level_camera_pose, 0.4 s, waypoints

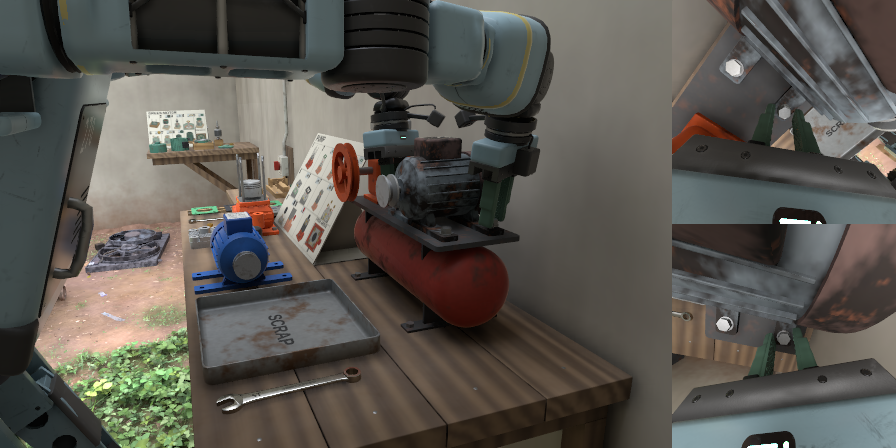R 235 186 718, -6 98 17, 71 -8 70, 25. L 105 186 858, 6 99 -16, -66 -8 -75, 25. Base. Camera 378, -1 26 97, 100 2 0
R559547429494598517571492570025 L526546464506599484434492425025 B500500500

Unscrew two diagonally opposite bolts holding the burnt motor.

R559546430495598517599507488025 L526546464506599484400507504025
